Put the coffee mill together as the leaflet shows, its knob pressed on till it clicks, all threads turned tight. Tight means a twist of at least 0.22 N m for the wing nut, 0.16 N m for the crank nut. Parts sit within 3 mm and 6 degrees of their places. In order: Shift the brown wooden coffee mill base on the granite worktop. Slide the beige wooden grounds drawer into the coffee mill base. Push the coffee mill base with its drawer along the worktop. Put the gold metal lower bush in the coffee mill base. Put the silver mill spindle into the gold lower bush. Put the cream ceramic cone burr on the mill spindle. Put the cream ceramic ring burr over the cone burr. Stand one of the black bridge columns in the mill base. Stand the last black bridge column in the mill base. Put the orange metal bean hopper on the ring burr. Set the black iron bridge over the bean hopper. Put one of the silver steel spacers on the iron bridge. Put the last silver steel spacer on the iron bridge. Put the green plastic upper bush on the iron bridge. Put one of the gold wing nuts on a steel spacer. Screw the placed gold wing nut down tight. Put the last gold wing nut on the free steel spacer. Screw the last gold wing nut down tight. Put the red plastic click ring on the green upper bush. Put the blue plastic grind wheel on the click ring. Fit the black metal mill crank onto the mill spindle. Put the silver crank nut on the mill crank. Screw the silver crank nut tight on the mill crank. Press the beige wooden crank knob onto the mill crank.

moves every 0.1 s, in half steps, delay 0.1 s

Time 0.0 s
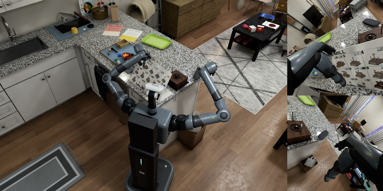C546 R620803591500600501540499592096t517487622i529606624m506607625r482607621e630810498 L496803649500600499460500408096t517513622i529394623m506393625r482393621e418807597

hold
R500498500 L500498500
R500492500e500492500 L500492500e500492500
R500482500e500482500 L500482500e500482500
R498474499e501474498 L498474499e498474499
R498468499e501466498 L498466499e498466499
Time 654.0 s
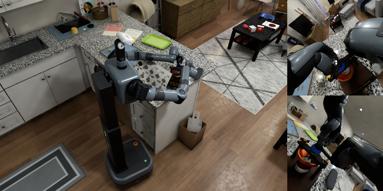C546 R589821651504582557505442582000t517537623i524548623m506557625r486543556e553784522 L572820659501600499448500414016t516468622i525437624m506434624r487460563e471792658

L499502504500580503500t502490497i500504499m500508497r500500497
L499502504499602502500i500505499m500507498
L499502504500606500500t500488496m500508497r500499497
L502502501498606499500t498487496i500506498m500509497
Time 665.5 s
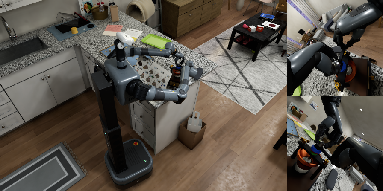C546 R589821651504582557504442582000t517537623i524549623m506557625r486543556e553784522 L572820661500600500405500469026t518475624i525433624m506432625r487460564e460786666

L503502500500486500500
L503502500499446502500
L501502498499410502500
L503500500502396501500e564512462
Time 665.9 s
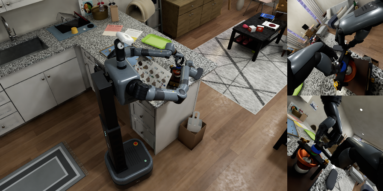C546 R589821651504582557504443582000t517537623i524549623m506557625r486543556e553784522 L572821661500600499412499452026t517475624i525432624m506432625r487460566e462788665

L503500497502406501500
L503500497503446500500t499500500
L501502498502482501500
L499502502
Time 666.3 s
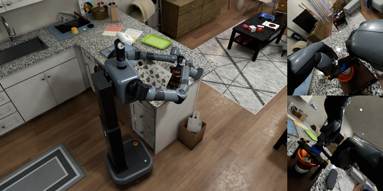C546 R589821651504582557504442582000t517537623i524549623m506557625r486543556e553784523 L572820660500600499457499410026t517475624i525432624m506432625r487460566e473790657

hold
Lt500498500m500502500
Lt500494500i500504500m500506500
hold
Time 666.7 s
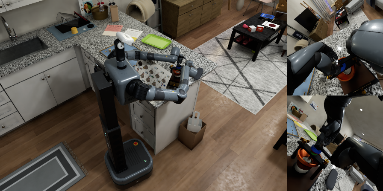C546 R589821651504582557504443582000t517537623i524549623m506557625r486543556e553784522 L572821661500600499458499409026t517474624i525432624m506432625r487460566e474790657

Lt500494500i500504501m500506500
Lt500500499i500504500m500501499
Lt501491498i500503499m500505498
Lt502479493i499508497m500510495r500499498
